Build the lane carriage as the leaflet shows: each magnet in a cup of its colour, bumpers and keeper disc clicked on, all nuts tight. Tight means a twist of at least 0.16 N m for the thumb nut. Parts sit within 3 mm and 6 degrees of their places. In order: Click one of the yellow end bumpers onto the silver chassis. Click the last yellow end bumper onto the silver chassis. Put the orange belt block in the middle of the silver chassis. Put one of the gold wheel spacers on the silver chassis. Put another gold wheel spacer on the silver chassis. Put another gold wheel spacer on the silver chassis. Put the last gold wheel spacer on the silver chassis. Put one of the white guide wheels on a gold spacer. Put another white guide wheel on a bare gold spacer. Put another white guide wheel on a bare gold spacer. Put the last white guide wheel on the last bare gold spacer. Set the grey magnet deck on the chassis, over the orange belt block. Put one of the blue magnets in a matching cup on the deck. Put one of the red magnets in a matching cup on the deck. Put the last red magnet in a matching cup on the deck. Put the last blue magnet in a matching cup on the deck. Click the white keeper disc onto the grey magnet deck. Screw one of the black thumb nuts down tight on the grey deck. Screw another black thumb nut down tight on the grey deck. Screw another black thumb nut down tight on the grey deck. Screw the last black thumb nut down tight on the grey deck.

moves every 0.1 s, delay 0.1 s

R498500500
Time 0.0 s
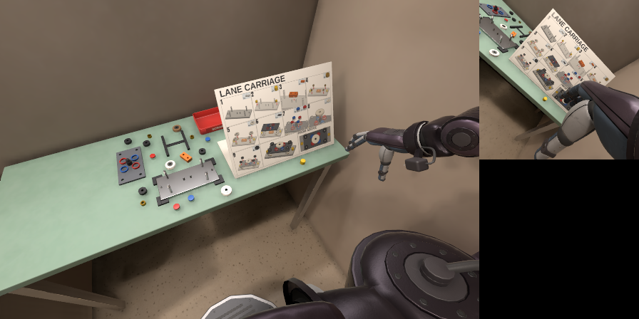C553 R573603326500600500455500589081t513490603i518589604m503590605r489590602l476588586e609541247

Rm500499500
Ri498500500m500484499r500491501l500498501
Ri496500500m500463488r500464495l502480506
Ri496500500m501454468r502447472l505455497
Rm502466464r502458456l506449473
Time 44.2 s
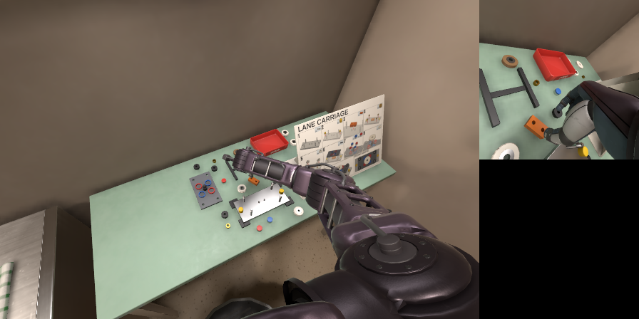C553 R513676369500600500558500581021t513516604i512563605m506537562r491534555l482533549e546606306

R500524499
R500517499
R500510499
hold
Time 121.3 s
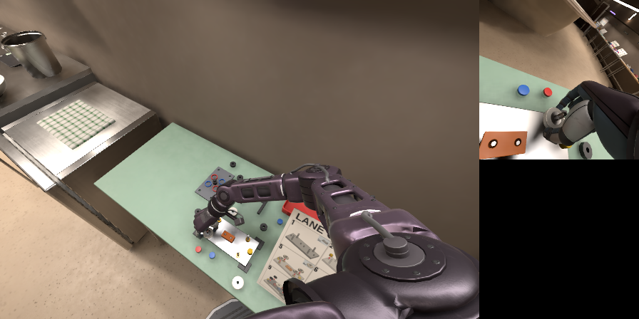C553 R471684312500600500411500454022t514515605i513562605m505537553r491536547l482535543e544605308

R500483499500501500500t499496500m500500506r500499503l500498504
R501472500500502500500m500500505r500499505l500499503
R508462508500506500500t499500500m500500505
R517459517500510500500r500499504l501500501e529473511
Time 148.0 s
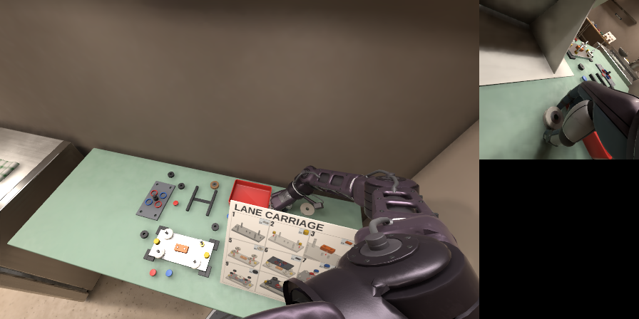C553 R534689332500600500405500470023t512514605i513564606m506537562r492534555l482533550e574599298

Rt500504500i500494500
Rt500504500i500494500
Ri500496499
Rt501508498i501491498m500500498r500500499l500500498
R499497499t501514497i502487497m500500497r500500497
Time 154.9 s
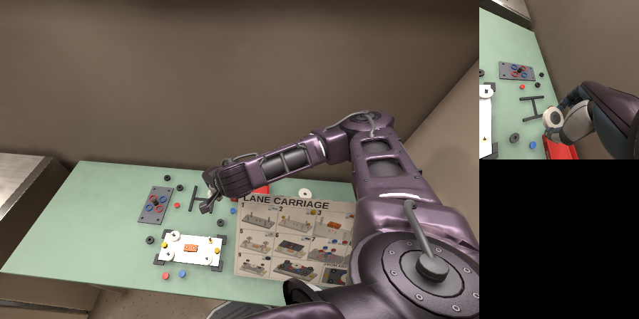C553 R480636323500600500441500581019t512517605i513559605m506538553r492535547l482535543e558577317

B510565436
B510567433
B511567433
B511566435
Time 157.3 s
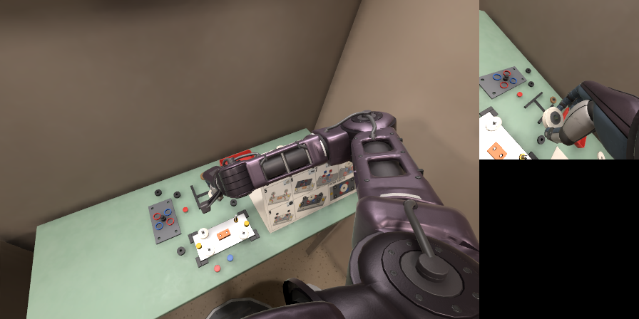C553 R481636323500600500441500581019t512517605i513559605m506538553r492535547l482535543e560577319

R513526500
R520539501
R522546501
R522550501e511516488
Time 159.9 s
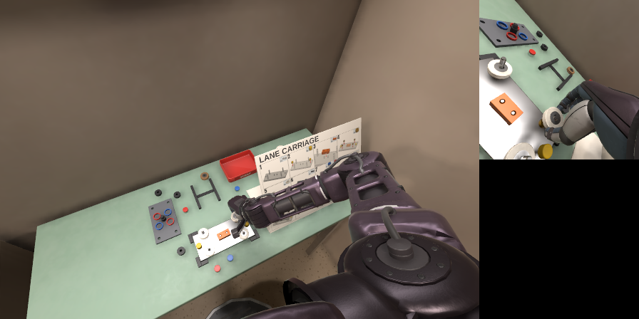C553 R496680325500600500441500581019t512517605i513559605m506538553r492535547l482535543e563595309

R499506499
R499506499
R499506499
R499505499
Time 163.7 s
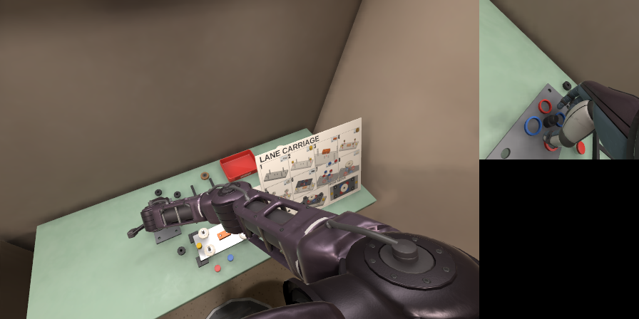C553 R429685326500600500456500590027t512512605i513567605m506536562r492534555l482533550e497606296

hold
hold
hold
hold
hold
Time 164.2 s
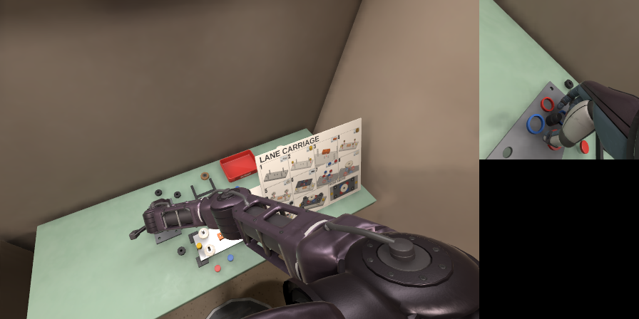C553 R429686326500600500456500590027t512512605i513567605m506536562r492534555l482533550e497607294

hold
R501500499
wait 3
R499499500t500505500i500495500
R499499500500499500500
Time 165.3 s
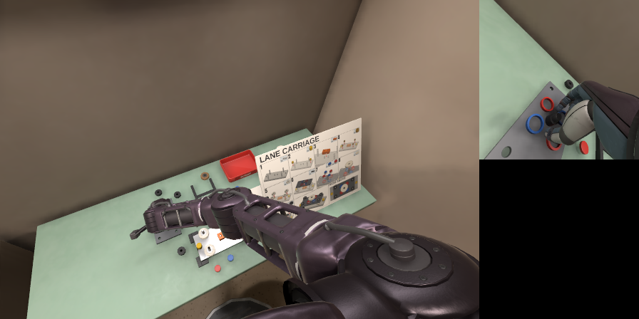C553 R429686326500600500455500589018t512517605i513560605m506536562r492534555l482533550e497607295

R499500499t500505500i500495500
Rt500505500i500495500
Rt500505500i500494500
Rt500505500i500494500
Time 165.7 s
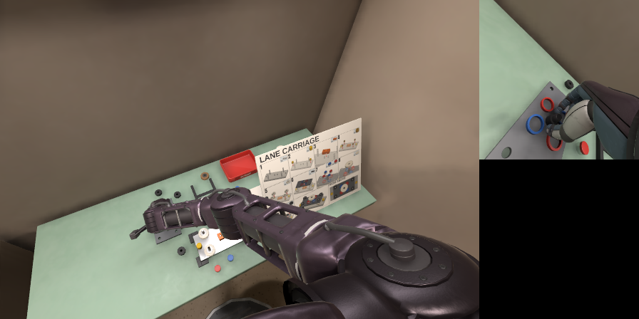C553 R429686326500600500455500589010t512523605i513554606m506536562r492534555l482533550e497607294

Rt500501500i500498500
Rt501506498i501493497
Rt501511496i502489495m500500497r500500498l500500498
Rt501514496i502486495
Ri502488496r500500497
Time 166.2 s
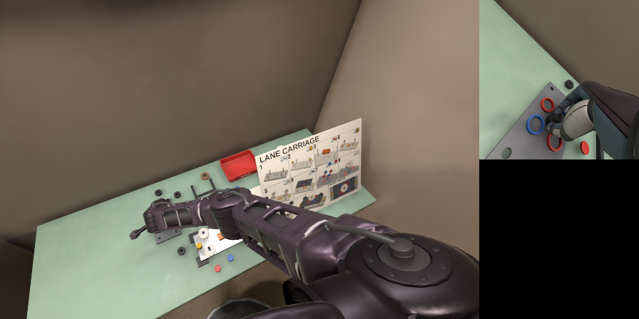C553 R429686326500600500455500589006t512525604i513551605m506537560r492534554l482533548e497607294

R500497499i502488496m500500497l500500498
R500484500500498500500t502513496r499500498
R501468501500496500500m500500497r499500498l501501498
R503455504500490500500
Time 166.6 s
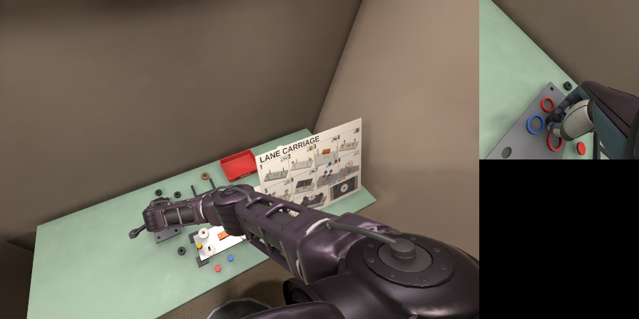C553 R430680326500600500453500588006t513525604i513551605m506537557r492534551l482533546e501605299

R507449509500484500500t501513496m500500497r500500498l500500498e531475538
R512450519500480500500e533469539
R518458527499479500500m500500498r500501498l500500498e533468535
R523467535499479500500e533469529
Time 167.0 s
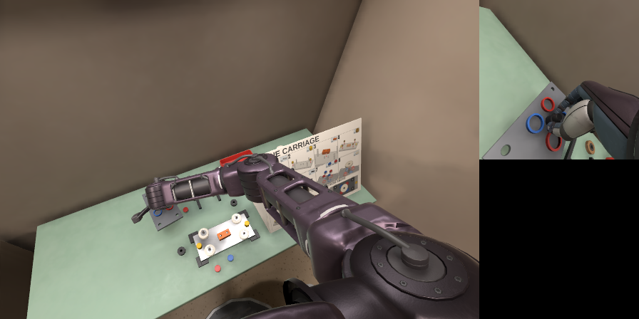C553 R434662333500600500433500574006t513526604i513551605m506537554r492534549l482534544e514595313

R526473540500479500500m500501499l500501499e531469524
R528478543500480500500e525469520
R529479543500480500500r500501499
R533479538500480500500
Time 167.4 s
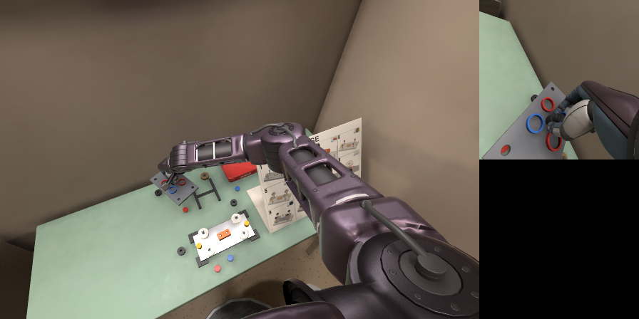C553 R445653350500600500415500552006t513526604i513551605m506538553r492535548l482535543e524582322

R537480529500480500500
R540487505500480500500
R539496479500480500500
R535503460500479500500
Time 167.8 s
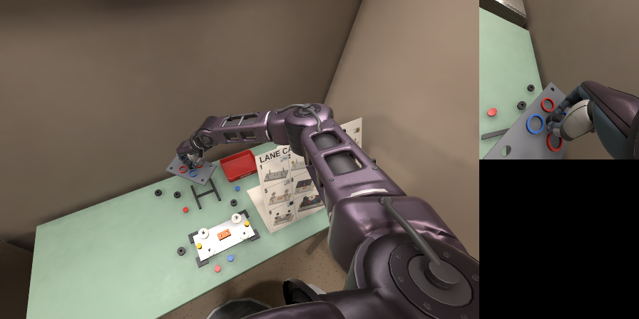C553 R458648355500600500405500530006t513526604i513551605m506538553r492535547l482535543e534577324

R530506452499479500500
R526508449499479500500e531500494
R525509448499480499500
R525510449500480499500
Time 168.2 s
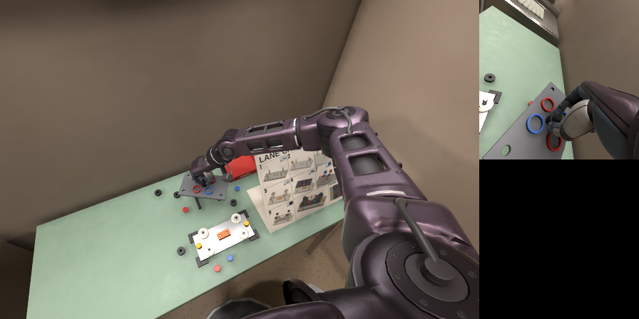C553 R470650338499600501400499502006t513526604i513551605m506538553r492535547l482535543e549577322

R526512449500479499500
R525517451499479500500
R522524455499480500500
R516530466499482499500
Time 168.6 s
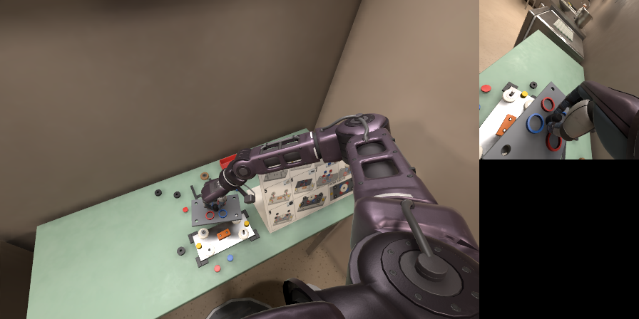C553 R481656319500600501403500475006t513526604i513551605m506538553r492535547l482535543e558579319

R510533478500484499500e493517496
R504529488500488500500
R501522494500491500500
R501512497
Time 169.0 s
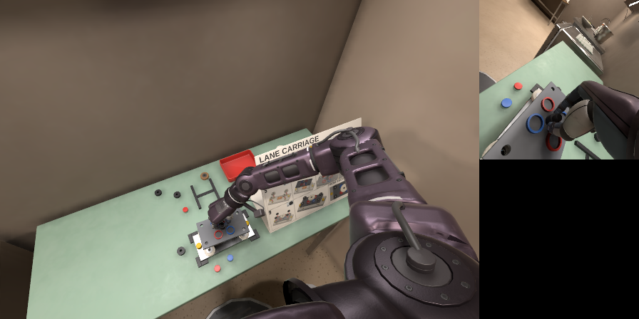C553 R485670311500600500411500455006t513526604i513551605m506538553r492535547l482535543e557586316

R500504498500498500500
hold
hold
hold
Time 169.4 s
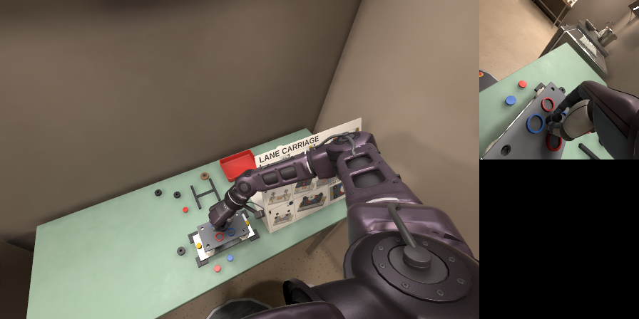C553 R485671311500600500412500453006t513526604i513551605m506538553r492535547l482535543e556587316

hold
R499500499501499500500
R499500499501498500500
R498501499501497500500
R498501499
R499503499500499500500
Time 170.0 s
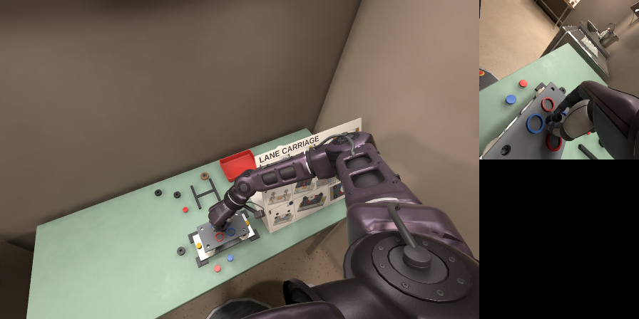C553 R485671311500600501413500451006t513526604i513551605m506538553r492535547l482535543e556588316

R500504499
R500505499
R499504499
R499504499
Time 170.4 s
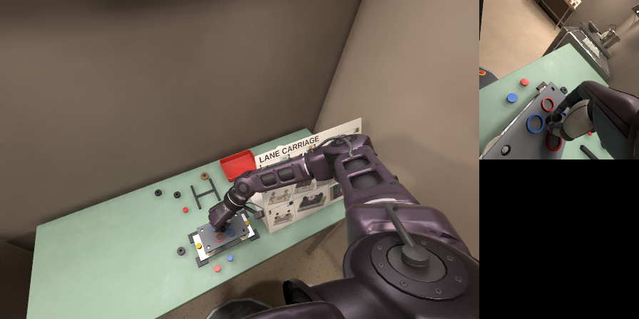C553 R485673311500600501413500450006t513526604i513551605m506538553r492535547l482535543e555589316

R499504499
R499505499
R499505499
R500505499
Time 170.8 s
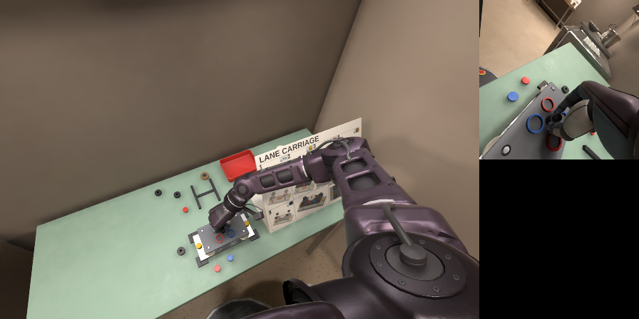C553 R484675311500600501413500450006t513526604i513551605m506538553r492535547l482535543e555591315

R500504499
R500504499
R499503499
R499502499
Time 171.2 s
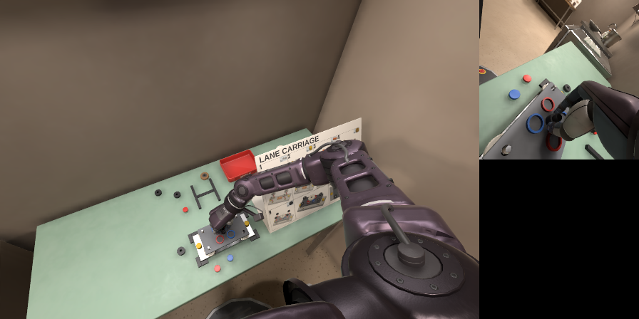C553 R485677311500600501413500450006t513526604i513551605m506538553r492535547l482535543e554592314

R499500499
hold
hold
R500500499500499500500t500509498i501492498
Rt500502500i500498500
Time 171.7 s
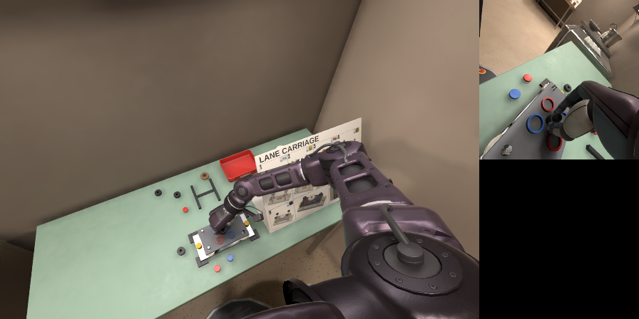C553 R484678311500600501413500450006t513526604i513551605m506538553r492535547l482535543e554592314

R499500499500499500500t500498500i500501500
R499499499t500496500i500503500
R499497499t500494500i500507500m500500501r500500501l500500501
R500494499t500492500i500509500m500500502l500500502
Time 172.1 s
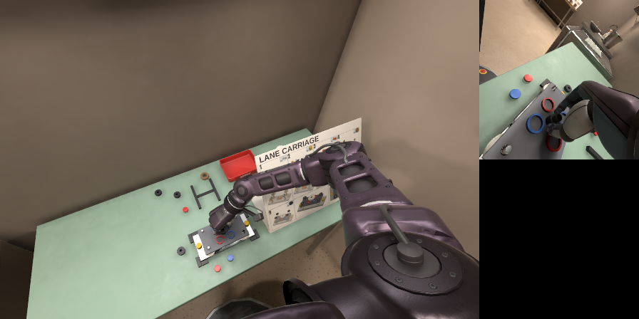C553 R484677311499600501414500449012t513521605i513555606m506538553r492535548l482535543e554592314

R500484499t500495500m500499506r500499505l500499502
R500474497500498499500t500498500m499498506r500499504l501498505e506482508
R503473489499491499500m499499506l501499504e507481507
R507479478499484500500r500500502e506487504
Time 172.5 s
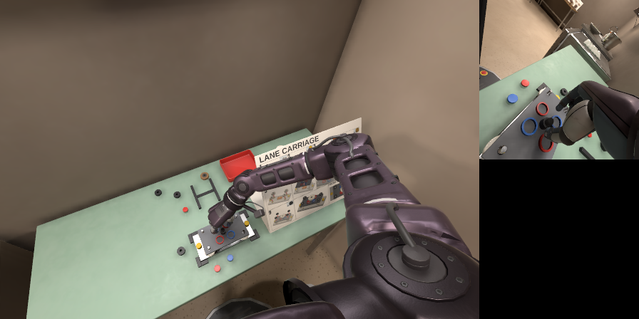C553 R485669310500600501416500445019t513517605i513562606m505536560r492534552l482533548e556587317

R510488470500481500500m500501502l500500502
R511496466500480500500r500500502
R510505467500479499500
R509515471499480499500
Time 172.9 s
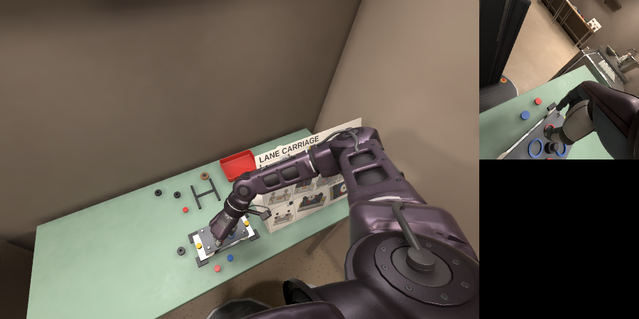C553 R490667298500600501434500424020t513517605i513562606m505537562r492534554l482533550e557586317

R505530482499486500500r500500501
R502541492
R500540498r500499501
R500533499501500500500
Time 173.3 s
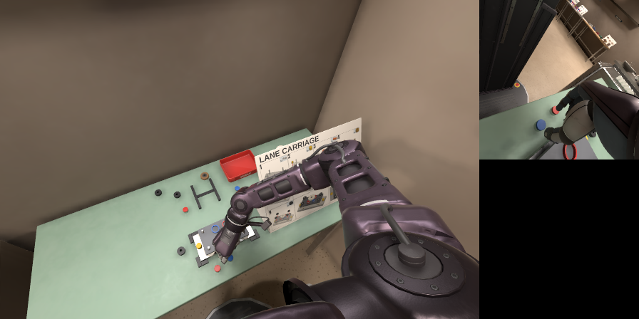C553 R491679293500600499444499417020t513517605i513562606m505537562r492534555l482533550e554592315

R500524499e490512495
R500516499e492507497
R499508500e496504498
hold
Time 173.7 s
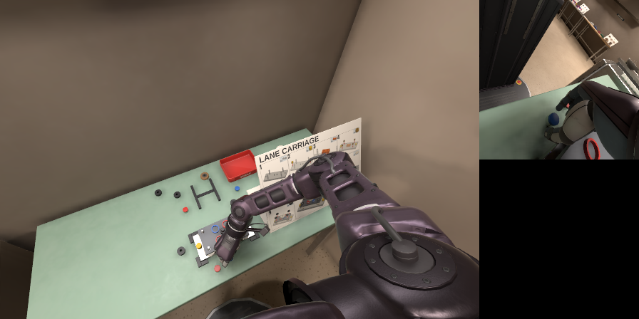C553 R491688293500600500444500417020t513517605i513562606m505537562r492533556l482533550e550599312

hold
hold
R499500499500499500500t500506500i500494500
hold
R499500499500499500500t500506500i500494500
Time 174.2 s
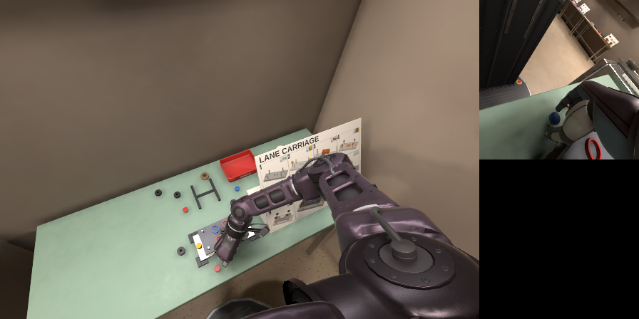C553 R491689293500600500445500416014t513521605i513558606m505537562r492533556l482533550e549599312

Rt500505500i500494500
Rt500505500i500494500
Rt500505500i500493500
Rt500503499i500495499
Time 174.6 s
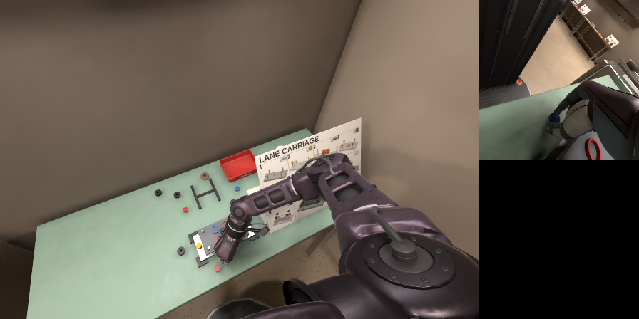C553 R491689293500600500445500416008t513525605i513554606m505537562r492533556l482533550e549599312

Rt500508497i501491497m500500499r500501498l500500499
Rt501513496i502487495m500500497r500500497l501500498
R500497500t501514496
R500484499i502489496m500500497r500500498l501500498
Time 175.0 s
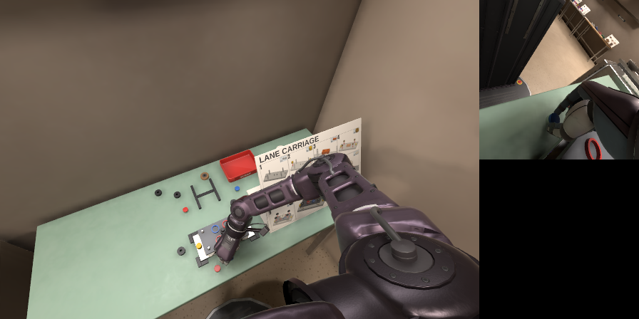C553 R491688293500600500445500416007t512525605i513552605m505537560r492534553l483533548e549599312

R499469499m500500497r500500498l500500498
R499454500r500500498l500500498
R499449503500498499500
R500460521500494499500m500500498r500500498l500501498e505474512
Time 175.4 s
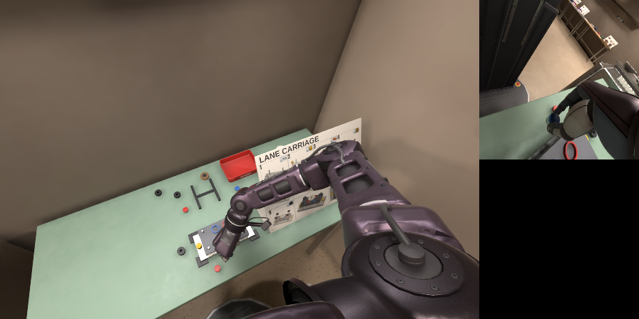C553 R491672294500600501446501416007t512525605i513552605m505537557r492533551l482533546e555589316

R501479538500489500500e495486509
R500500541499489500500e487499505
R500515530499491500500t502512496m500500498r500501498l500501498e483509501
R500521515500495500500
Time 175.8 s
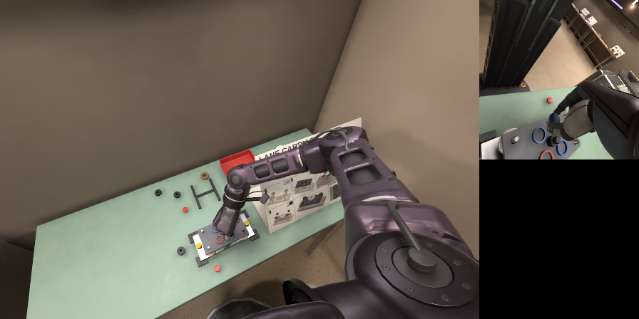C553 R492668307500600500457500410007t512525605i513552605m505537555r492534549l482534544e552586318

R500519504
R500512499m500501499r499501499
hold
hold
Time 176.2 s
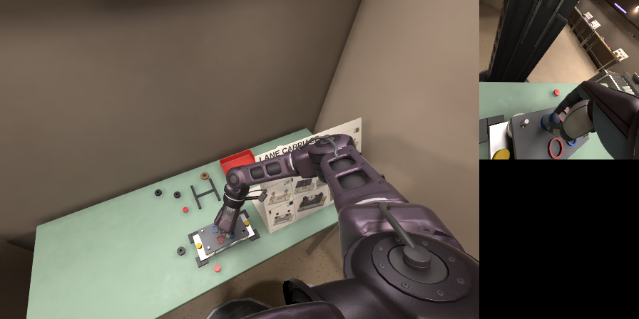C553 R492675309500600500460500409007t512525604i513552605m505538553r492535547l482535543e548590317

hold
R499500499
R498501499
R498502499
R498503499
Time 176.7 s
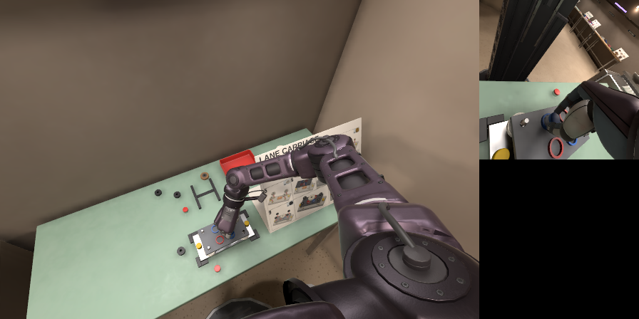C553 R491675309500600500459500409007t512525604i513552605m505538553r491535547l482535543e548591317

R499504499
R499504499
R500504499
R500504499
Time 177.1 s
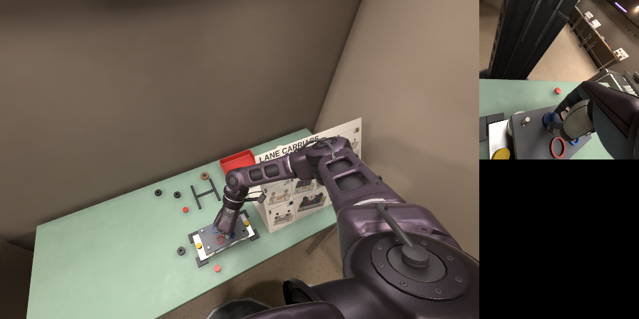C553 R491677309500600500459500409007t513525604i513552605m505538553r491535547l482535543e547592317

hold
R499501499
hold
hold
hold
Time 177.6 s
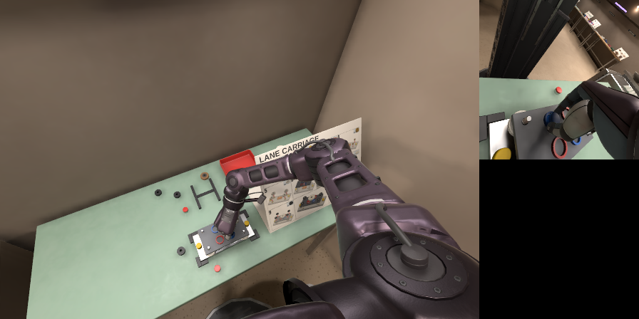C553 R491678309500600500459500409007t513525604i513552605m505538553r491535547l482535543e546593316

R500500499500499500500t501509498i501491498r500501500
R500500499500498500500t500503499i500497499
Rt500499500i500501500r500499500
R499499499t500497500i500503500r500499500
R499497499t500495500i500505500
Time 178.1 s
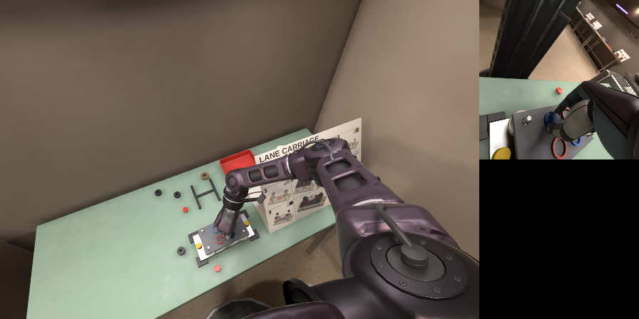C553 R491678309500600500461500408010t512524604i513554606m505538553r491535547l482535543e546593316

R499494499t500492500i500509500m500498503r500499503l500500502
R500486499500501500500t500495500i500506500m500500505l500499503
R499478496500502500500m500500505r500501504l500498505
R493474485500507500500m500500505r500500505l500499503
